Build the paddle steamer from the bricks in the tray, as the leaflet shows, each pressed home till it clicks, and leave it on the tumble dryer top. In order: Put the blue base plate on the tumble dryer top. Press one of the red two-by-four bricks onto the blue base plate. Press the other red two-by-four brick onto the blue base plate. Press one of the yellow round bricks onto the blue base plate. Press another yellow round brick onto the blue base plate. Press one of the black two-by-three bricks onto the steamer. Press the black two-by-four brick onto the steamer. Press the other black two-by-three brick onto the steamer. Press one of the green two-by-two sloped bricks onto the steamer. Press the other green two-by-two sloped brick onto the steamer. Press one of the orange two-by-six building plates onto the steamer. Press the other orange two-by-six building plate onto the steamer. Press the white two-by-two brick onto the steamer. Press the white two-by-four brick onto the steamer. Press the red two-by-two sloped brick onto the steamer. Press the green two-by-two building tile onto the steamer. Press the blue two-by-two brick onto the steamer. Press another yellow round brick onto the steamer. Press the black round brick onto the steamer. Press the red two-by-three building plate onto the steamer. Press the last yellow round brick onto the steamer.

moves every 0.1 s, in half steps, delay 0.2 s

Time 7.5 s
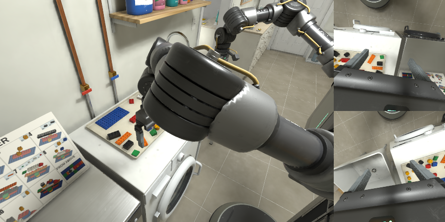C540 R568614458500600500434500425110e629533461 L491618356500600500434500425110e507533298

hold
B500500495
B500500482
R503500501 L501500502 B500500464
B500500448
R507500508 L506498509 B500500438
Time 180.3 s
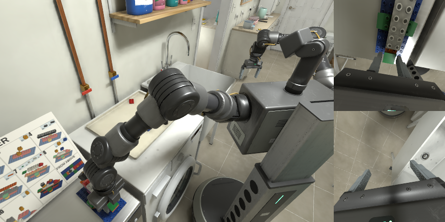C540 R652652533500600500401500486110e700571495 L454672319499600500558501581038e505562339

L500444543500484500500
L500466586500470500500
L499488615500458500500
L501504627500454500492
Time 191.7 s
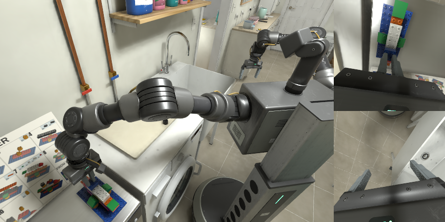C540 R652652533500600500401500486110e700571495 L432661335500600500442500419012e494570344

L540482594500548500500
L547508617500562500500
L547516621500566500519
L549518622500566500500
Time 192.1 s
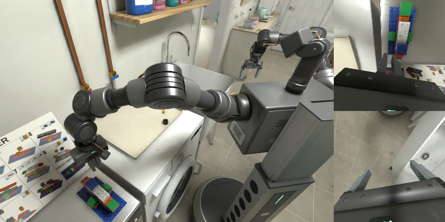C540 R652652533500600500401500486110e700571495 L438653348500600500424500435012e499561346

L550518624502566499500
L551516622502566499500
L548516621502566499500e486484545
L548518621500566500500e480488551
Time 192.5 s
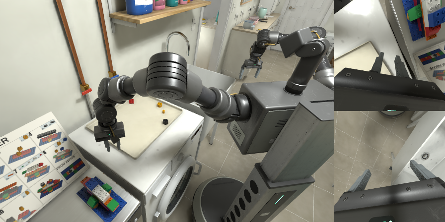C540 R652652533500600500401500486110e699571495 L447656371500600499404500472031e501556350

L549520622500566500500
L549518622502564499500
L548516621501564497500
L548516621502564499500
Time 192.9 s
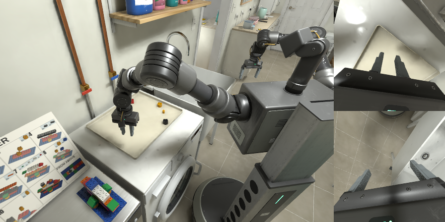C540 R652652533500600500401500486110e700571495 L457660396499600499402500520031e497554361

L551518622500564500500
L551518622500564500500e472510591
L548516621502564499500e479510599
L548516621502564499500e485510603
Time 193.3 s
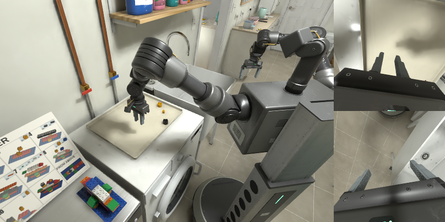C540 R652652533500600500401500486110e700571495 L468663422500600499422500562031e490555376

L548516621502564499500e493510613
L548516621502564499500e506506618
L549516622502566499500
L548516619502564499500e522512614
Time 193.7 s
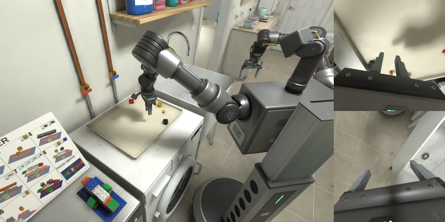C540 R652652533500600500401500486110e700571495 L480667450500600499464501593031e487557399

L545514611502560499500e516524599
L537512597502550499500e508532579
L529512579503540501500e502534559
L519516553503528501500e497534540
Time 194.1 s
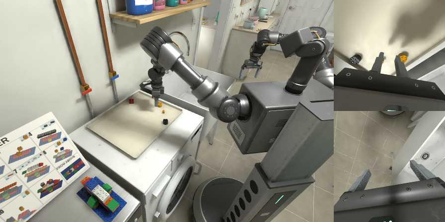C540 R652652533500600500401500486110e700571495 L490671474500600499508501600031e491560423

L510520530502516499500e498526527
L503514514e499514513
L500506504500502500500e500506504
hold
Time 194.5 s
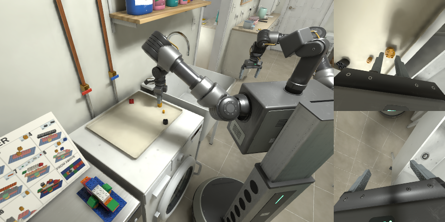C540 R652652533500600500401500486110e700571495 L494675484500600500526500597031e491566433

L499500498
hold
hold
L500510500
L499518498
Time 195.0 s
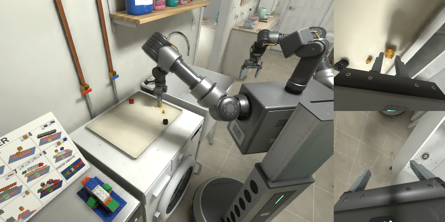C540 R652652533500600500401500486110e700571495 L494675484500600500526500596031e491567434

L499520498
L500514500
hold
hold
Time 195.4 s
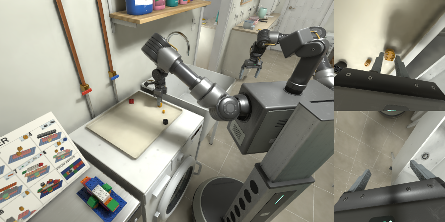C540 R652652533500600500401500486110e700571495 L494678484500600499526500596031e491569434

L500500500501500502468
hold
hold
hold
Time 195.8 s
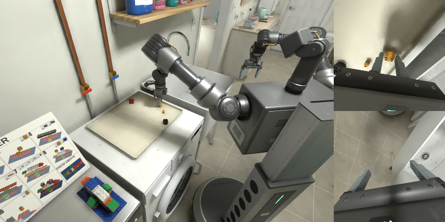C540 R652652533500600500401500486110e700571495 L494679484500600500526500596031e491569435

hold
hold
L500466500
L499436492
L489434457500504500500
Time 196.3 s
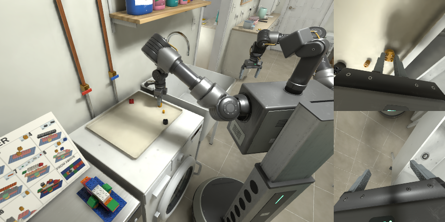C540 R652652533500600500401500486110e700571495 L494678484500600500526500596024e491569435

L476452415500506500500
L466470389499506498500
L462482379499508498500
L462488377498508501500
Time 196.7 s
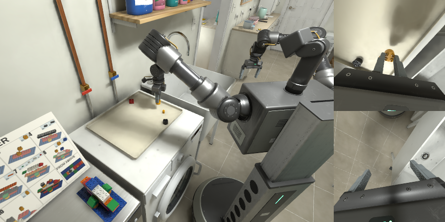C540 R652652533500600500401500486110e699571495 L490666473500600501529499596024e489562422

L463486377498508501500
L465486376498508501500e498500376
L465486376498508501500e514492384
L463486375498506501500e527484390
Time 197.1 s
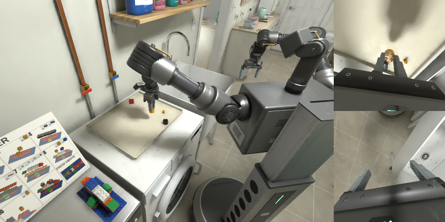C540 R652652533500600500401500486110e699571495 L483663450500600501534499594024e482563395

L463486375498506501500
L463486375498508501500
L462486373498508501500
L462484373498508501500
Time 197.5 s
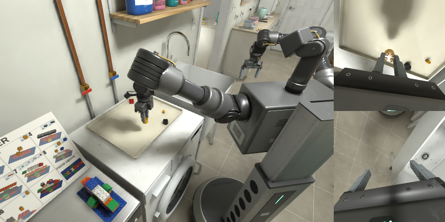C540 R652652533500600500401500486110e700571495 L474660422500600501540499592024e487561370

L463484375498508501500
L463486377498508501500
L463486377498508501500
L463486377498506501500
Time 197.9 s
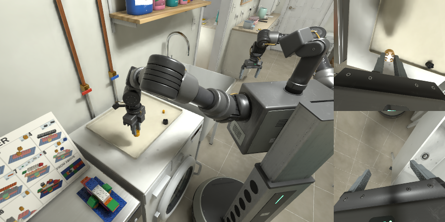C540 R652652533500600500401500486110e700571495 L466657395500600501545499589024e498558352

L464486379500506500500
L463484377498508501500
L463486377498508501500
L463488377498508501500
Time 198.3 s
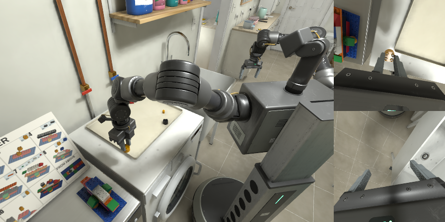C540 R652652533500600500401500486110e700571495 L459655370500600501550499587024e507556342

L462490379498508501500
L465494385498508501500
L467500390500508500500
L472510408
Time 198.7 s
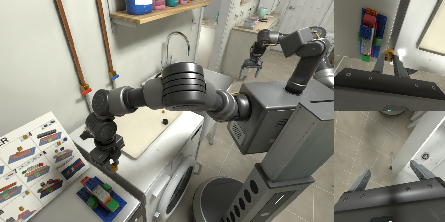C540 R652652533500600500401500486110e700571495 L451652344500600500555500584024e510556338

L479520433499504503500
L487530462
L495532487
L500524500
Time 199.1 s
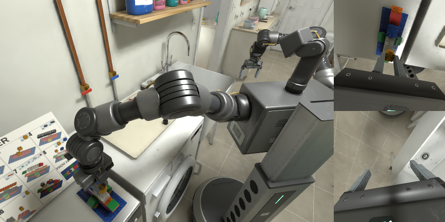C540 R652652533500600500401500486110e700571495 L445655326500600500558500581024e507561337

L501510502
hold
hold
hold
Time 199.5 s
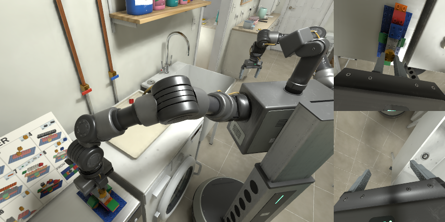C540 R652652533500600500401500486110e700571495 L445659326500600500558500581024e505564336

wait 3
L501502502499500498500
L501506502
L500508500
L500506500
L500506500
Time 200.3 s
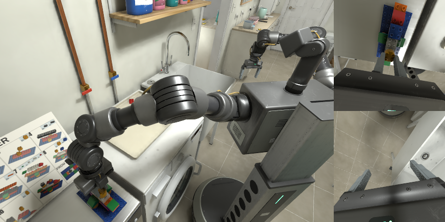C540 R652652533500600500401500486110e700571495 L445660326500600500558500581024e505564336

L503510501
L500512500
L500514500
L500518500
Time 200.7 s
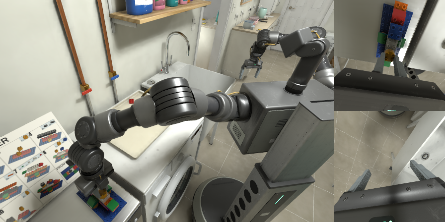C540 R652652533500600500401500486110e700571495 L445662326500600500558500581024e504565336

L500522500
L500518500
hold
hold
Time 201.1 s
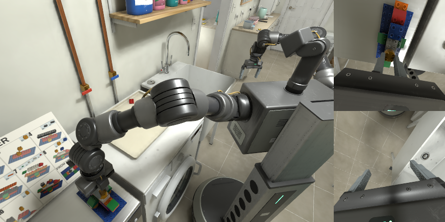C540 R652652533500600500401500486110e700571495 L445662326500600500558500581024e504566335

L500510500
L500502500499502498510
L500500500499502498508
hold
L502498499
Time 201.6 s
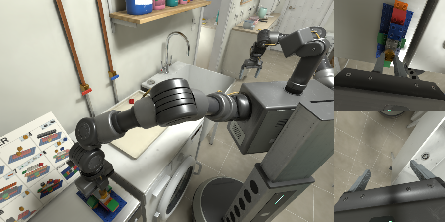C540 R652652533500600500401500486110e700571495 L445662326500600500558500581024e505566335

L502492499
L501464502
L499438513500504500500
L500452558500522500500
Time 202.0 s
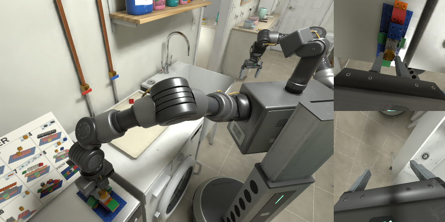C540 R652652533500600500401500486110e700571495 L445661326501600500559500581032e505565335

L501486605500542500500e497474529
L500510634500552500500
L497516637502554499512
L498516634502554499500
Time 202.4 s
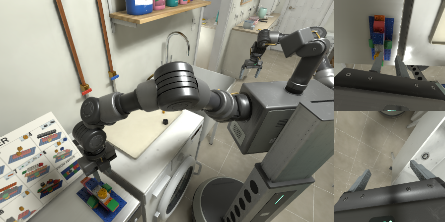C540 R652652533500600500401500486110e700571495 L445654341500600499574500567032e506558341

L499516636500554500500
L501516636500554500500
L499516638502554499500
L499516636502554499500
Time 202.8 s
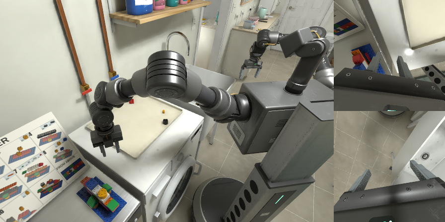C540 R652652533500600500401500486110e699571495 L445657370500600499594500534044e500556351

L498516634502554499500e459514568
L499516632502552499500
L498514634502552499500
L499514636500554500500
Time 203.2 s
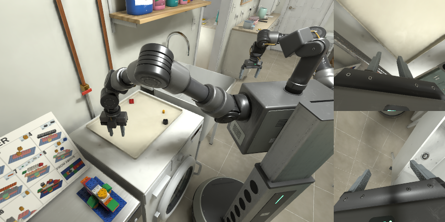C540 R652652533500600500401500486110e700571495 L445660395500600499600500499044e492557366

L499516638501554502500
L498516634503554501500
L498516634502554499500
L498514634502554499500
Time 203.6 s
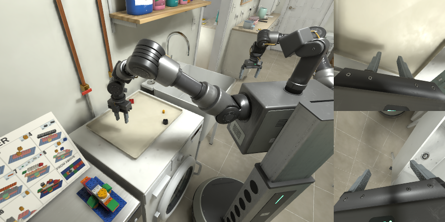C540 R652652533500600500401500486110e700571495 L445664427500600499590499456044e485560386

L498514634501552502500
L499514636501554502500
L499514636503554501500
L498512634503552501500
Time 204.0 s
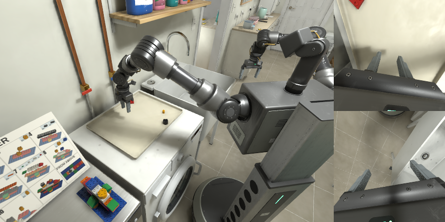C540 R652652533500600500401500486110e700571495 L445668455500600499566499425044e484565410

L499512626503550501500
L498510608502544499500
L498510591502536499500
L499514561501524502500
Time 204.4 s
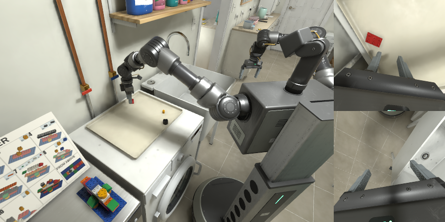C540 R652652533500600500401500486110e700571495 L445671483500600499534499406044e489572436

L497520536501514502500
L498514516503506501500
hold
hold
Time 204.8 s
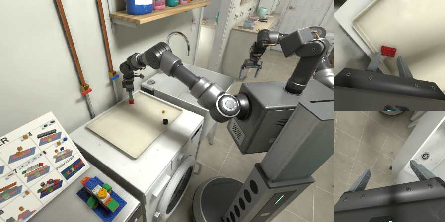C540 R652652533500600500401500486110e700571495 L445675494500600499519499402044e493581448

hold
hold
hold
hold
hold
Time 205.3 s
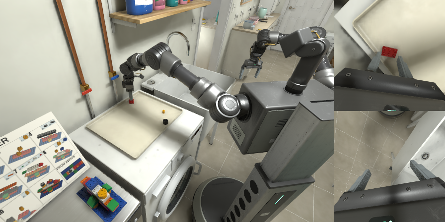C540 R652652533500600500401500486110e700571495 L445675494500600500519500402044e493582448

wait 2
L517488484500488500487
L538480465500474500500
L564480444500458500500
L583490428500444500500
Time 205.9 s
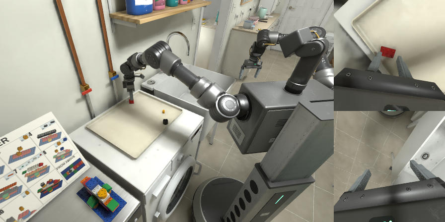C540 R652652533500600500401500486110e700571495 L447674492500600500525500403034e492580447

L591498420500438500500
L593500420499436498500e476466408
L593500420499434498500e477478410
L593500420497436499500e479486416
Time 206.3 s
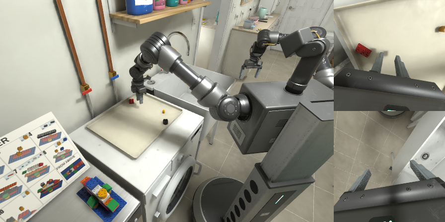C540 R652652533500600500401500486110e699571495 L464672477499600501561501420031e490567431

L594500417497436499500e485488424
L595500419499436498500
L588500424499438498500
L579500429497442499500
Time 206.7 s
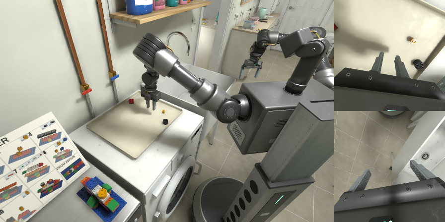C540 R652652533500600500401500486110e700571495 L483672460500600500590501457031e485563413

L570502438497450499500
L558504451499462498500
L539512467499474498500
L522518480500484500500
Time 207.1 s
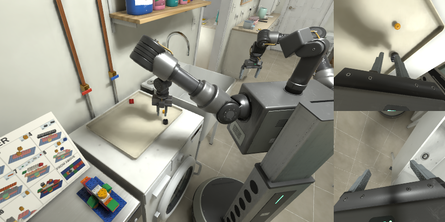C540 R652652533500600500401500486110e700571495 L499672446500600500600500494031e484562402

L510516492
hold
hold
L502500499
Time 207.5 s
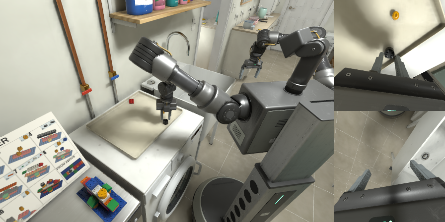C540 R652652533500600500401500486110e700571495 L503675442500600500600500504031e483563402

hold
hold
L500510500
L499518498
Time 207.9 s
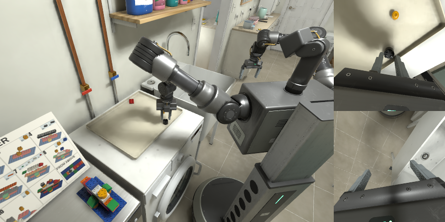C540 R652652533500600500401500486110e700571495 L504675442500600500600500504031e483563402

L499518498
L500512500
L500506500
hold
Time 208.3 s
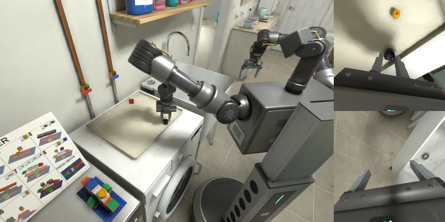C540 R652652533500600500401500486110e700571495 L503678442500600500600500504031e482565403

hold
L500500500500500500468
hold
hold
hold
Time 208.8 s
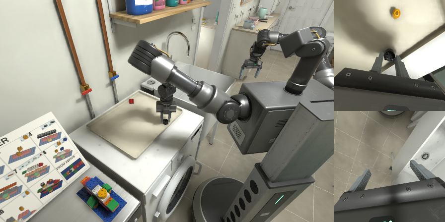C540 R652652533500600500401500486110e700571495 L503679442500600500600500504031e482566403

hold
hold
L502466499
L498434494
L481430458500492500500e528456420
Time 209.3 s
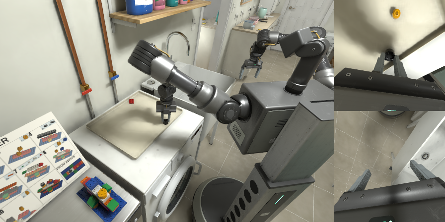C540 R652652533500600500401500486110e700571495 L503679442500600500600500504024e482566403

L463448418498482501500e522470383
L449468393500476500500e525484365
L443480385499474498500e537486371
L442482381497474499500
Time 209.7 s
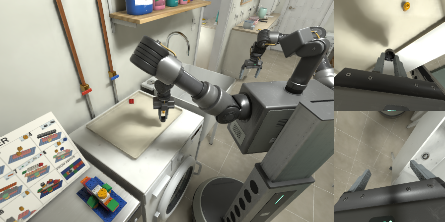C540 R652652533500600500401500486110e699571495 L498665432500600501599500512024e486558387

L444480382498474501500
L444480382498474501500
L442482381498474501500e553510401
L440482382498474501500e545534398
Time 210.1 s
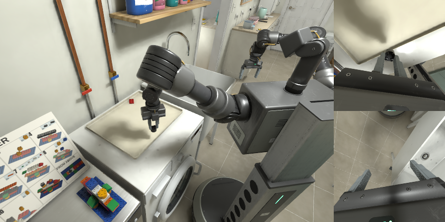C540 R652652533500600500401500486110e700571495 L486662407501600501595499531024e495555360

L442482381498474501500e544534411
L443482380498474501500e544514439
L444480382496474501500e540500460
L442480381496474501500e532504468
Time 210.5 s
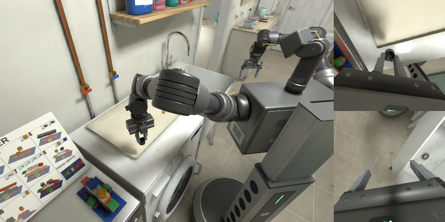C540 R652652533500600500401500486110e700571495 L474658383501600501588498548024e506560339

L440480382498474501500e520522464
L440482382498474501500e509530468
L442484381498474501500e500520485
L443486385496474501500e491510499
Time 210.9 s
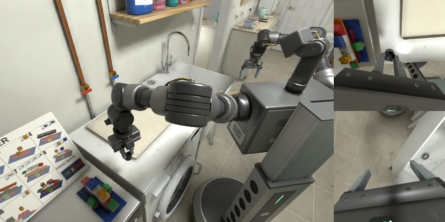C540 R652652533500600500401500486110e700571495 L462654359501600501577498564024e513563330

L447488394496476501500e482506509
L455494408496480501500
L461498423498484501500
L472508447498488501500
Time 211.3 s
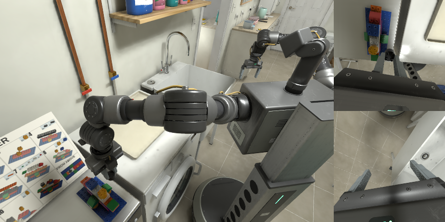C540 R652652533500600500401500486110e700571495 L451652336501600501564499577024e511566329

L483516468
L492512486499498503500
L497504497
hold
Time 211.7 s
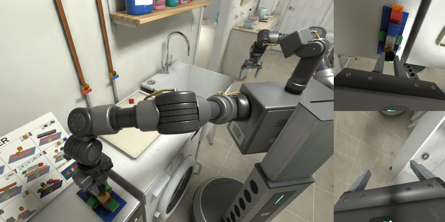C540 R652652533500600500401500486110e700571495 L446654326501600500559499581024e507569330

hold
L500500500
hold
hold
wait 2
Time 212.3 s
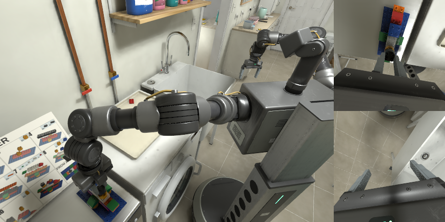C540 R652652533500600500401500486110e700571495 L445654326500600500559500581024e507569330

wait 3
L500502500
L500506500
L500508500
L500508500497500499500
L500508500
L500508500
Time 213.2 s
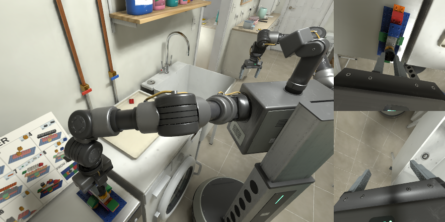C540 R652652533500600500401500486110e700571495 L445655326500600500559500581024e507570330

L500512500
L500516500
L500520500
L500520500
